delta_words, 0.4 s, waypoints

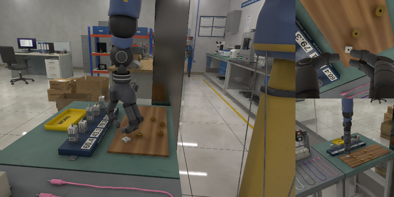R -85 315 606, -1 100 0, 79 1 -61, 25, tips 0 -24 159, 15 23 160, -15 23 160. Base. Camera 373, 1 31 95, 100 -3 0

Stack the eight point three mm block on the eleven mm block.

R right 15 down 11 near 2 cw 4 close 1t500500500i500500500m500500500 B500500500
